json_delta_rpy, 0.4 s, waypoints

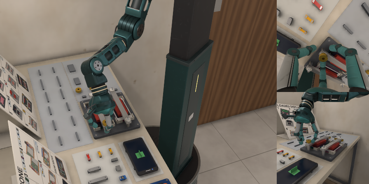R -12 470 67, 0 -1 -100, 91 -42 0, 49, tips 0 -30 152, 26 15 152, -33 19 154. Base. Camera -662 1200 1030, 43 -64 -63, -81 -58 3

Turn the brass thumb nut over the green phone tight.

{"arm": {"position": {"x": 19.9, "y": -35.3, "z": 1.6}, "rotation": {"roll": 0.7, "pitch": -0.1, "yaw": 2.8}, "grip": 0.29, "thumb": {"thumb_x": 0.0, "thumb_y": -0.7, "thumb_z": -0.1}, "index": {"index_x": 0.1, "index_y": 0.1, "index_z": -0.2}, "middle": {"middle_x": 7.4, "middle_y": -4.3, "middle_z": -1.6}}}
